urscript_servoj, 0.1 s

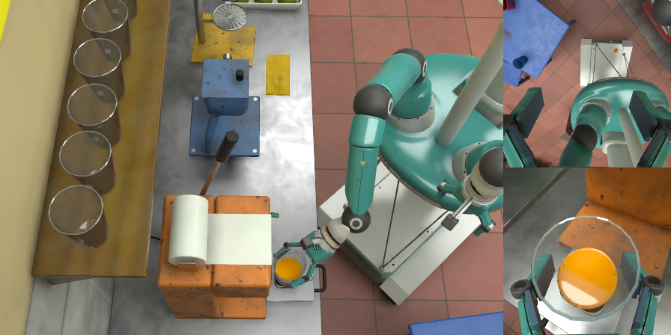R joints -26 59 85 -107 45 119, 703 -15 124, 82 -19 -55, -22 -98 0, 77. L joints -23 13 66 -19 108 18, 415 198 439, 0 0 -100, 0 -100 0, 96. Torso joints 521. Camera 1063 238 1621, -30 -32 -90, -74 67 0
servoj([-0.4455, 1.0240, 1.4891, -1.8680, 0.7887, 2.0751]) # right
rq_move(51) # right
servoj([-0.3953, 0.2259, 1.1584, -0.3377, 1.8785, 0.3116]) # left
rq_move(0) # left
set_torso([0.521])

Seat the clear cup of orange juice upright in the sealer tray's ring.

servoj([-0.4442, 1.0291, 1.4895, -1.8746, 0.7892, 2.0824]) # right
rq_move(56) # right
